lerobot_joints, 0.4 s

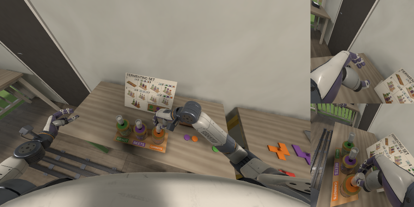R joints 19 29 -40 128 43 -78 15, 387 -22 237, -14 17 -98, 69 73 3, 17, tips 15 30 124, 24 62 125, 6 63 125, -10 42 59, -22 40 54. L joints -54 54 27 115 131 8 6, 437 460 275, 75 -57 -34, -60 -80 0, 45, tips 15 -17 125, 23 -77 125, 6 -76 125, -10 -40 66, -22 -39 60. Torso joints 915. Base. Head 0 52. Camera 125 0 769, 62 0 -79, 0 -100 0
{"right_j1.pos": 19.4, "right_j2.pos": 28.9, "right_j3.pos": -40.1, "right_j4.pos": 127.5, "right_j5.pos": 42.9, "right_j6.pos": -77.8, "right_j7.pos": 15.1, "right_grip.pos": 18, "right_thumb_x.pos": 15.0, "right_thumb_y.pos": 30.4, "right_thumb_z.pos": 124.4, "right_index_x.pos": 23.6, "right_index_y.pos": 62.0, "right_index_z.pos": 125.1, "right_middle_x.pos": 6.0, "right_middle_y.pos": 63.4, "right_middle_z.pos": 125.3, "right_ring_x.pos": -9.7, "right_ring_y.pos": 41.8, "right_ring_z.pos": 59.4, "right_little_x.pos": -21.6, "right_little_y.pos": 40.2, "right_little_z.pos": 54.0, "left_j1.pos": -54.2, "left_j2.pos": 53.9, "left_j3.pos": 27.2, "left_j4.pos": 115.2, "left_j5.pos": 130.5, "left_j6.pos": 7.7, "left_j7.pos": 5.6, "left_grip.pos": 46, "left_thumb_x.pos": 15.2, "left_thumb_y.pos": -17.0, "left_thumb_z.pos": 124.7, "left_index_x.pos": 23.5, "left_index_y.pos": -76.9, "left_index_z.pos": 125.4, "left_middle_x.pos": 6.4, "left_middle_y.pos": -76.5, "left_middle_z.pos": 125.0, "left_ring_x.pos": -9.8, "left_ring_y.pos": -40.2, "left_ring_z.pos": 66.1, "left_little_x.pos": -21.6, "left_little_y.pos": -39.0, "left_little_z.pos": 59.7, "t1.pos": 914.6, "forward.pos": 0.0, "left.pos": 0.0, "turn_left.pos": 0.0, "pan.pos": -0.1, "tilt.pos": 52.0}

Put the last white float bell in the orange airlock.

{"right_j1.pos": 19.4, "right_j2.pos": 28.9, "right_j3.pos": -40.1, "right_j4.pos": 127.5, "right_j5.pos": 43.0, "right_j6.pos": -77.8, "right_j7.pos": 15.1, "right_grip.pos": 23, "right_thumb_x.pos": 14.9, "right_thumb_y.pos": 26.8, "right_thumb_z.pos": 124.7, "right_index_x.pos": 23.7, "right_index_y.pos": 65.6, "right_index_z.pos": 125.5, "right_middle_x.pos": 6.0, "right_middle_y.pos": 66.8, "right_middle_z.pos": 125.4, "right_ring_x.pos": -9.7, "right_ring_y.pos": 42.0, "right_ring_z.pos": 59.3, "right_little_x.pos": -21.4, "right_little_y.pos": 40.2, "right_little_z.pos": 53.9, "left_j1.pos": -54.2, "left_j2.pos": 53.9, "left_j3.pos": 27.2, "left_j4.pos": 115.2, "left_j5.pos": 130.5, "left_j6.pos": 7.7, "left_j7.pos": 5.6, "left_grip.pos": 46, "left_thumb_x.pos": 15.3, "left_thumb_y.pos": -16.9, "left_thumb_z.pos": 124.7, "left_index_x.pos": 23.5, "left_index_y.pos": -77.0, "left_index_z.pos": 125.4, "left_middle_x.pos": 6.4, "left_middle_y.pos": -76.6, "left_middle_z.pos": 125.1, "left_ring_x.pos": -9.9, "left_ring_y.pos": -40.0, "left_ring_z.pos": 66.8, "left_little_x.pos": -21.4, "left_little_y.pos": -39.1, "left_little_z.pos": 59.7, "t1.pos": 914.6, "forward.pos": 0.0, "left.pos": 0.1, "turn_left.pos": 0.0, "pan.pos": -0.1, "tilt.pos": 52.0}
